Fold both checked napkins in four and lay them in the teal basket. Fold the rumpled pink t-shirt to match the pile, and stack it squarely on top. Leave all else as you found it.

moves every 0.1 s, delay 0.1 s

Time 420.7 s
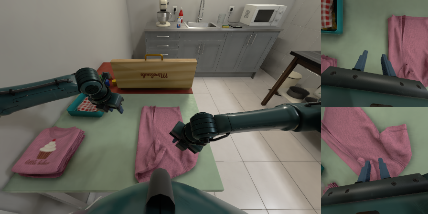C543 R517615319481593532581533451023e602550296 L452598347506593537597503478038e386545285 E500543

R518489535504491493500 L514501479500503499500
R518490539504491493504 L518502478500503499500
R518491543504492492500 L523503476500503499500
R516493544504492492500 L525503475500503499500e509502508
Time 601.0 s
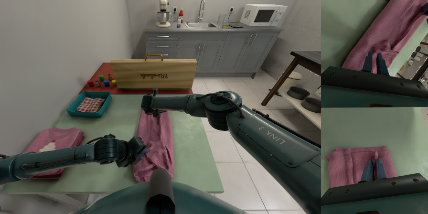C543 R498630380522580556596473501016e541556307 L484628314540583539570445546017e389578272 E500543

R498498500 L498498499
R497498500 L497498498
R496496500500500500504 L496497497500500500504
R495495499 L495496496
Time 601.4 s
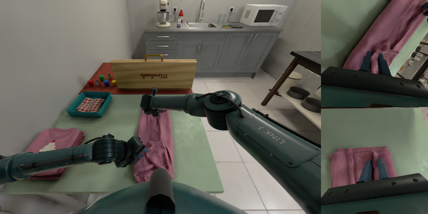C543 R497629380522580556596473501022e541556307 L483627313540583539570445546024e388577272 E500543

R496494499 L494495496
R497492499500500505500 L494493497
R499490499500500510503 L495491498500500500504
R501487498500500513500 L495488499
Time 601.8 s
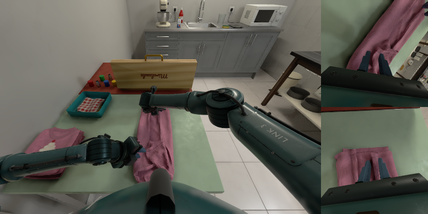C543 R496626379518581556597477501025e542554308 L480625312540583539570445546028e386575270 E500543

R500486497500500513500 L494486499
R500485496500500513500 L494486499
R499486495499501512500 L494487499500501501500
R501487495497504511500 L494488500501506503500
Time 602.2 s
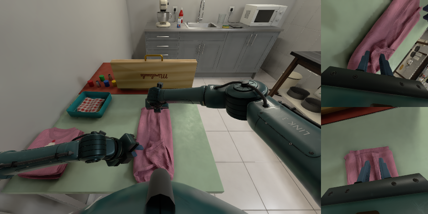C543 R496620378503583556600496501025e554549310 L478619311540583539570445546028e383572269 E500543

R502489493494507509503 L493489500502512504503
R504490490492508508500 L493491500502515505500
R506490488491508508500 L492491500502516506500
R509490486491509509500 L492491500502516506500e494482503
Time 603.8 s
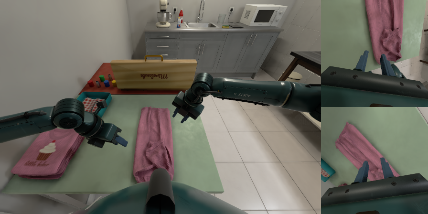C543 R520605342475595518580531449034e599543299 L463605311536592515589471465034e376552269 E500543

R526494464492508508500 L489495501502514506500
R516497476494505505500 L493497500502509504500
R506499491
hold
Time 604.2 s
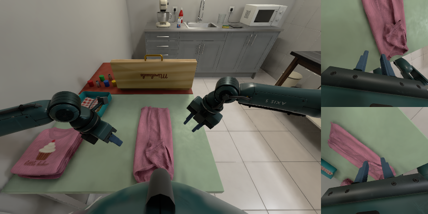C543 R529603330468594512571532438034e613543287 L459603312532594512583478449034e375550269 E500543

hold
R493503502498504501500 L506503508501506500500
R487506503495509501497 L511505516503512500497
R483508504493512501500 L513508519504515500500
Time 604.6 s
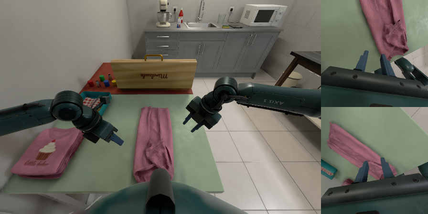C543 R527603330467594511569531435034e613543288 L461604314532594511580479444034e376551270 E500543

R484508504494512502496 L512508518504515500500
R485508503494512502500 L511508517504515500500
R486508503494512502500 L511509516504515500497
R486509502494512501500 L510510515504515500500
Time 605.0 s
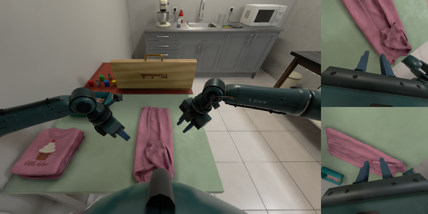C543 R521607331467594507555525421029e607545293 L466607321535593509566483427028e381554277 E500543

R487510502494512501497 L510510514504515500500e510501512
R489511502494512502500 L509510513504515500500e511502512
R490511503494512502500 L509510512504515500497
R491511502494512502500 L508511511504515500500
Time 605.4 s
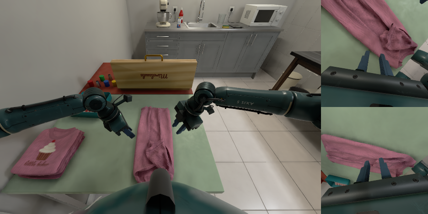C543 R515611332466594505540519410026e602548296 L470611327536593506548487413025e386555282 E500543

R491510502494512502497 L506511510504514500500
R492512501494512501500 L506512508504514501500
R493512501494512501500 L505512507504515501496
R495512501494512502500 L504513506504515500500
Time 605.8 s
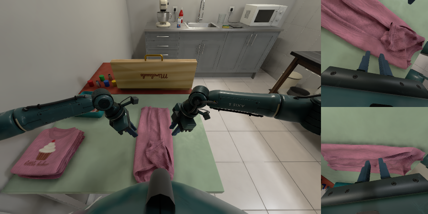C543 R512616333465594502523511403023e599551298 L473616331537593504528493404021e390558286 E500543

R496513501494512502497 L503513505504515500500
R498513501494512501500 L502513503504515500500
R498513500494511501500 L501513502504514500500
R499515500496507501500 L501515501503509500500
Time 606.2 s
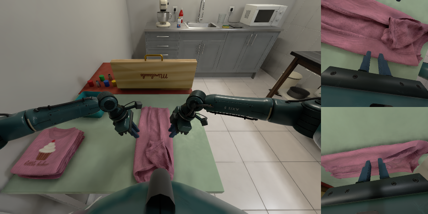C543 R510621333464593500505502400020e597555298 L474622333538593501506498400021e393560288 E500543

R500517500 L501517500
R501520500 L500519500
R500520500 L499520500
R500516500 L499516500
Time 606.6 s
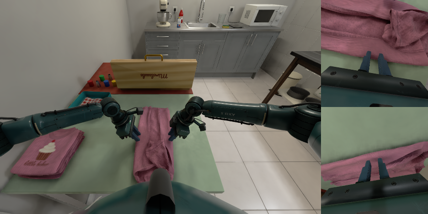C543 R510629333463593499501500400020e595559298 L474629333538593500501500400021e394564288 E500543

R500511500 L500511500
R500505500 L500506500500500500497
R500501500 L500501499500500500509
R500491499 L500491499
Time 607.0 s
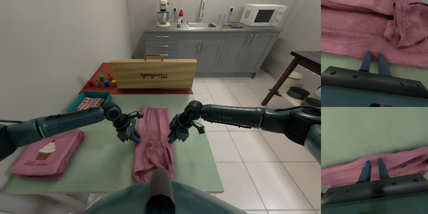C543 R510633333463593499501500400020e594561298 L474633333538593501501500400019e395566287 E500543

R500482497 L500482497e496489501
R500477495 L500477495
R500477492 L500477492
R500483486 L501483486
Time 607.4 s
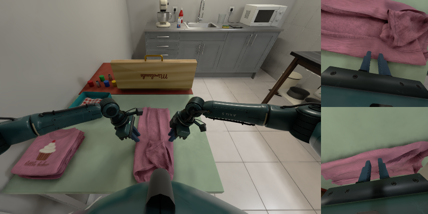C543 R510626332463593500501500400020e596559298 L474626331537593501501500400020e393563287 E500543

R499491480 L501491480
R499496474e509495496 L501496474
R498497471 L501498471
R499498475 L501498475
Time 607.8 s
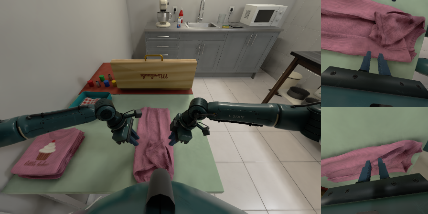C543 R510622322463593500501500400020e600556296 L474622322538593501501500400020e390561284 E500543

R499500481 L501500481
R500505490 L501506490
R500512497 L500512496
R500519500 L500518500
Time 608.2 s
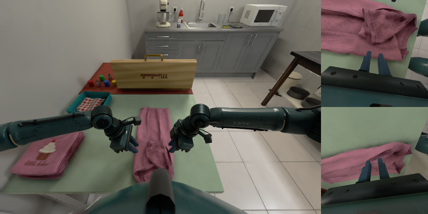C543 R510623316463593500501500400020e602556295 L475623316537593501501500400020e387561282 E500543

R500523500 L500523500
R500521500 L500521500e504505501
R500516500 L500516500
R500508500 L500508501
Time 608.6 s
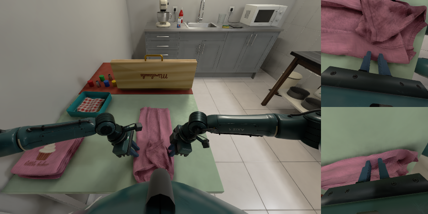C543 R510632316463593499501500400020e600560294 L475632315538593500501500400020e388565281 E500543

R500501500 L500502500
R500489499 L500489499
R500479497 L500478497
R500473495 L500472495
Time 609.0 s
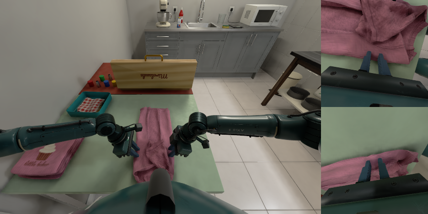C543 R510630315463593499501500400020e600560294 L475630315538593501501500400020e388564281 E500543

R500473492 L500474492
R500481487 L501481487
R499491481 L501491481
R499496476e503498498 L502496476
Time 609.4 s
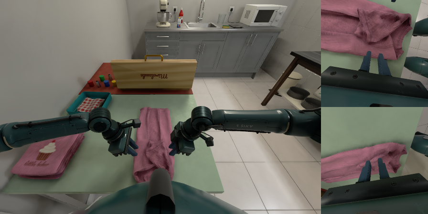C543 R510621311463593499501500400020e603556294 L475621311538593501501500400020e386561280 E500543

R499498474e504498498 L501498474
R499499477 L501499477
R499500483 L501500483
R499504491500500500500 L501504491
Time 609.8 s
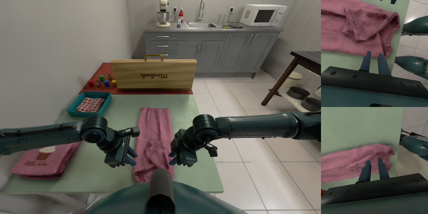C543 R509620301463593500501500400020e604555293 L475620301538593501501500400020e384560277 E500543

R499508497 L500508497
R499514499 L500515500
R500519500 L500519500
R500522500 L500521499
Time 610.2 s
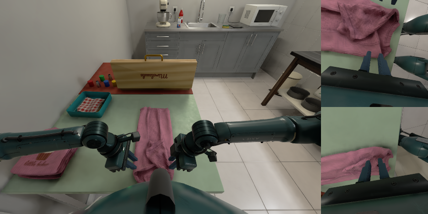C543 R509624299463593499501500400020e604558292 L476625299538593500501500400020e383562276 E500543

R500521500 L500521500
R500517500 L500517500
R500511500 L500512500
R500506500
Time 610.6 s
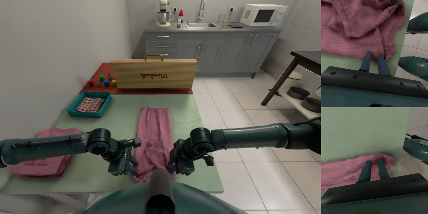C543 R509632299463593499501500400020e603562291 L475632299538593500501500400020e385566276 E500543

hold
R500497500 L500497500
R500493500 L500493500
R500487499 L500487499e498492502
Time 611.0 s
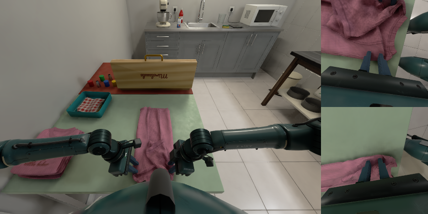C543 R509632299463593499501500400020e603563291 L476632299538593500501500400020e385566276 E500543

R500481498 L500482498e497489503
R501476498 L500477497
R501474497500499500504 L500474497500501500504
R500482495503494501500e503486502 L500481495502506500500
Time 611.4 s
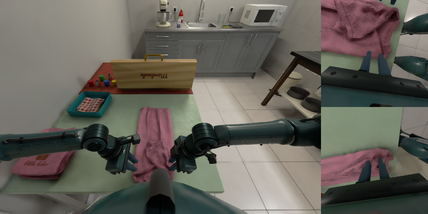C543 R509624299463593500501500400020e604559292 L476624298538593501501500400020e384562276 E500543

R500493494505489501500e502491501 L501493494505511499500
R500499496504491500500e501498500 L501499495504509499500
R500500498
hold
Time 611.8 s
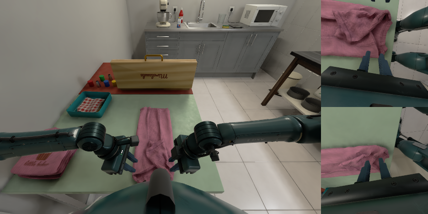C543 R509621297462593500512505401024e605556292 L476621296538592501490505401024e382560276 E500543

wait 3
R500500497502494501504 L500500497503506500504
R501499494505488501508 L500499494505513499508
R501499493507485501500 L500499492506516499500
R500499493507484501504 L500499492506515499504
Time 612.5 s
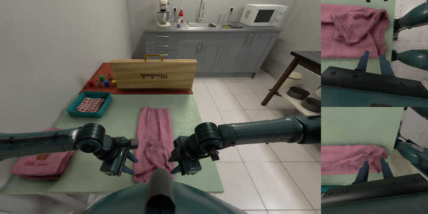C543 R510620295461592500521508403032e606556292 L476621295539592501481509402032e382560275 E500543

R500499492506484501500 L501499492507515499500
R501499493506486501500 L501498493506514499500
R501500496504492501500 L500499495504509499500
L500500498
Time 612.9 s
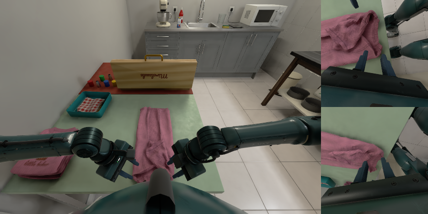C543 R510620292460592500541518411036e607555291 L476620292540591501461518410036e381559274 E500543

R499500500500499500500
hold
R500500500
R500500501499502500500 L500500501499499500500
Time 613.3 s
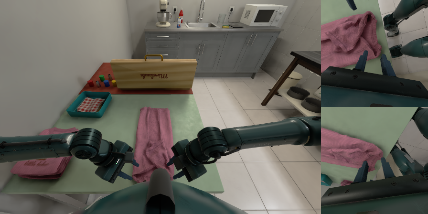C543 R510620292459591500544519412036e607555291 L476620291541591501458519411036e381559274 E500543

R500500505497507500500 L499500506497494501500
R500500510495512499500 L498500512495488501500
R500501511494514499500 L498501513494485501500
R500501511493515499500e497498503 L498501512494485501500
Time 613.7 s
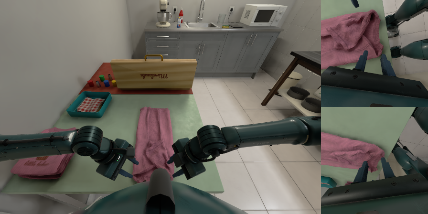C543 R510620294460592500536516408036e606555291 L475620294540592501466515407036e381559275 E500543

R501501510493515499500 L498502511493485501500
R501501509494516499500 L499502509493485501500
R500502506494515499500 L499503507494485501500
R500503504494514499500 L499503505494486501500
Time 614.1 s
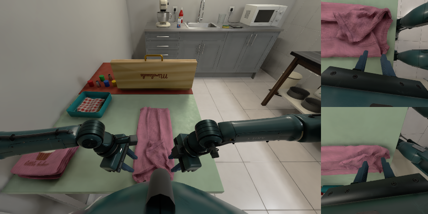C543 R510620298461592500514506401036e606555292 L475621298539592500487505401036e382560276 E500543

R500505503496509499500 L499506504496491501500
R500507502 L500508503
R499511501 L501511501
R499514501 L501514501
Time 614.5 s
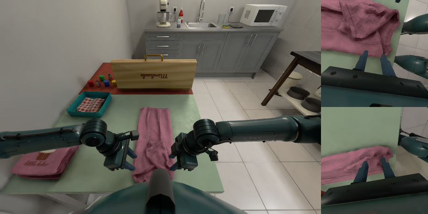C543 R510622300463593500501500400036e605557292 L475623300537593500501500400036e383561276 E500543

R499514500 L500514501
R499513500 L500513501
R500511500 L500511500
R500509500 L500509500
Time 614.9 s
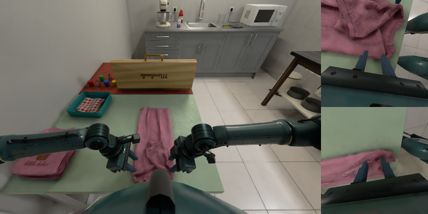C543 R509628300463593500501500400036e604560292 L475629301537593500501500400036e384564276 E500543

R500507500 L501507500
R499507500 L501506500
R499506500 L500505500
R500505500 L500505500
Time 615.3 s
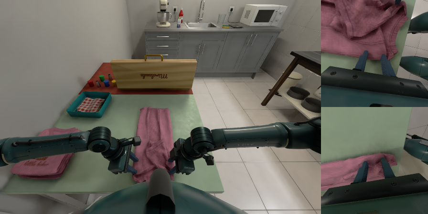C543 R509632300462593500501500400036e603562292 L475632301537593500500500400036e385565276 E500543

hold
hold
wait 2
R500501500
L500501500
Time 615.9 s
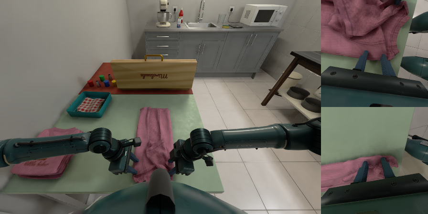C543 R509633300462593500501500400036e603563291 L475633301537593500500500400036e385566276 E500543

R500501498 L500501498
R499500497 L500501496
R500500494 L500501493
R500500492 L500501492
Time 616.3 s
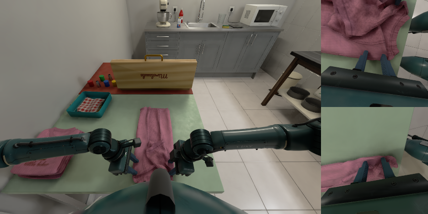C543 R509633299462593500501500400036e603563291 L475633300537593500501500400036e385566276 E500543

R500500490 L500500491
R500500491 L500500491
R500500493 L500501492
R500501495 L500501495e499498500
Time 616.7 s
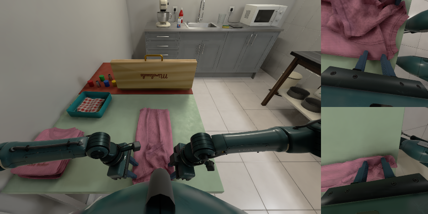C543 R509633296462593500501500400036e603564290 L475633296537593500501500400036e384566274 E500543

L500500497
R500500499
hold
hold
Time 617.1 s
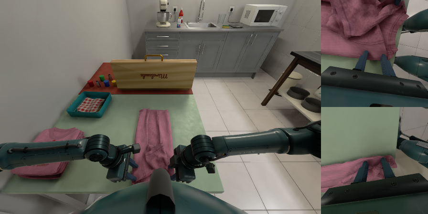C543 R509633294462593500501500400036e604564290 L475633295537593500501500400036e384566274 E500543

hold
R499498501 L500498500
R499495501 L499495500
R499492501 L499492500
R499491502 L499490501
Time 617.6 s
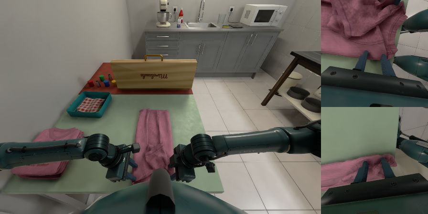C543 R509632295462593500501500400036e603564290 L475632295537593500501500400036e383565274 E500543

R500487504500501500500 L499486502500499500500
R501483505499502500500e501488504 L499482504500498500500
R501479507 L499479506
R501478508499501500500 L498478509499499500500
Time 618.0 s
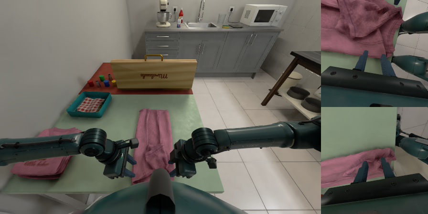C543 R509626296463593500499499400036e604560291 L474625296537593501502500400036e382563274 E500543

R502480510 L498480511499499500500
R502483513500502500500 L498483514499498500500
R501488518499504500500 L499488517499496499500
R501491522499506501500 L499491522499494499500
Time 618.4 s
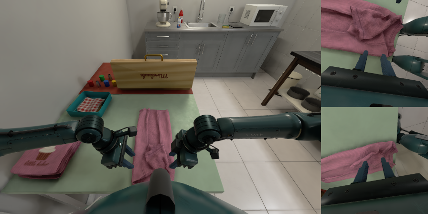C543 R510617301462593500497499400036e605555292 L473617301537593500505498400036e382559276 E500543

R502494529499507501500 L498493529499493499500
R502494535499507501500 L498494536499493500500
R501495540499507500500 L499496541499493500500e509497513
R501496544499507500500 L499496544500493499500e512496515
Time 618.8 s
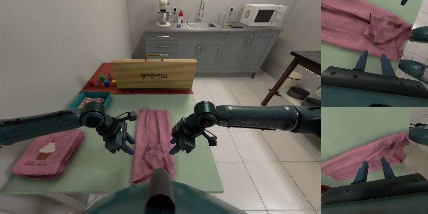C543 R510615314462592502487497401036e604554293 L473615314538592502515497401036e384558279 E500543

R501497546499507501500 L499496545500493499500
R501497546499507501500 L499497546499493499500
R501498544499507501500 L499498545499493499500
R501499542500507501500 L499499542499493499500
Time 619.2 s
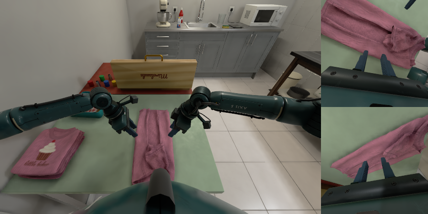C543 R510613334461592504477495403036e600553297 L472613334539592505525495403036e389557285 E500543

R500500539500507501500 L499500538500493499500
R500501537500507501500 L499501537500493499500
R500502535500507501500 L499502535500493499500
R500503535499507501500 L500503535500493499500
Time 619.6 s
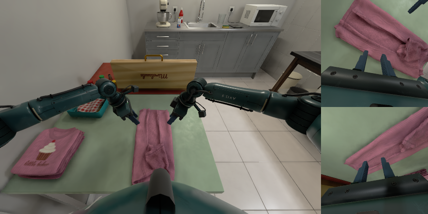C543 R510613350460592507468494406036e593554300 L472613350540591508534493406036e396559291 E500543

R501505535499507501500 L500504535500493499500e519498514
R500506534500507501500 L500505534500493499500
R500506533500507501500 L499506533500493499500
R500507532500507502500 L499507533499493499500
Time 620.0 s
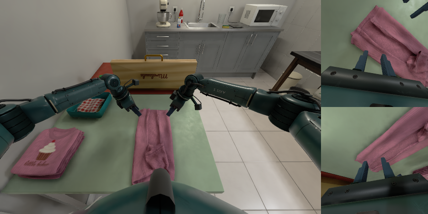C543 R510615365460591510458492410036e585555304 L472615364540591511543492410036e404558297 E500543

R501509533500507502500 L499508533499493499500
R500509531500506501500 L500508530500493499500
R500505519500504500500 L500506519
R500502507
